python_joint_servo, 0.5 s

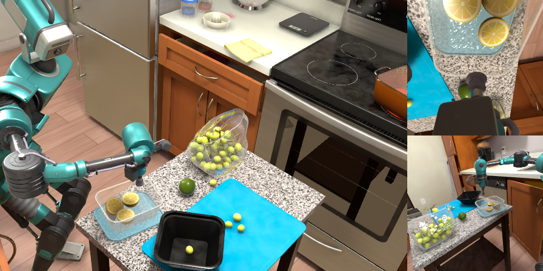R joints 132 62 -97 93 -79 88 -30, 463 -254 884, 1 12 -99, -87 49 5, 40. Torso joints 320. Camera 697 -1186 1817, -6 79 -61, 99 13 8
arm.servo_j([2.311, 1.083, -1.693, 1.619, -1.382, 1.533, -0.528])
arm.gripper.move(0.040)
torso.move(0.320)

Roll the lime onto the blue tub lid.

arm.servo_j([2.338, 1.049, -1.715, 1.597, -1.466, 1.604, -0.525])
